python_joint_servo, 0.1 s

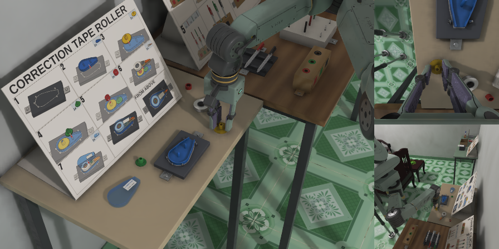R joints 50 104 -83 127 -75 87 -21, 587 99 804, 0 0 -100, 99 14 0, 24. Torso joints 553. Camera 61 898 1755, 44 -55 -71, -78 -62 -1
arm.servo_j([0.875, 1.812, -1.457, 2.222, -1.307, 1.516, -0.359])
arm.gripper.move(0.024)
torso.move(0.553)

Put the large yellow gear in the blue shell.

arm.gripper.move(0.008)
